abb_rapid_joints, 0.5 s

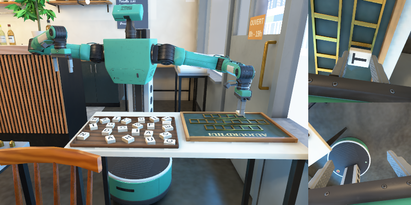R joints 108 70 -84 133 -70 102 -104, 387 -299 255, 0 0 -100, -18 -98 0, 110. L joints 113 118 -112 105 79 -91 -89, 278 705 51, 1 0 -100, -98 -22 -1, 43. Torso joints 567. Base. Camera 1423 530 429, -92 -25 -30, -26 97 -1
T_ROB_R: MoveAbsJ [108.3,70.0,-84.2,132.7,-69.5,102.1,-104.2], vmax, fine, tool0;
T_ROB_R: g_MoveTo 110.0;
T_ROB_L: MoveAbsJ [113.0,117.8,-111.8,104.8,79.3,-91.1,-88.6], vmax, fine, tool0;
T_ROB_L: g_MoveTo 43.0;
Set_torso [567.2];
Set_base [0.0,0.0,0.0];

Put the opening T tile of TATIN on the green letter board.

T_ROB_L: MoveAbsJ [112.4,117.8,-114.0,104.4,78.9,-88.4,-88.5], vmax, fine, tool0;
T_ROB_L: g_MoveTo 34.6;
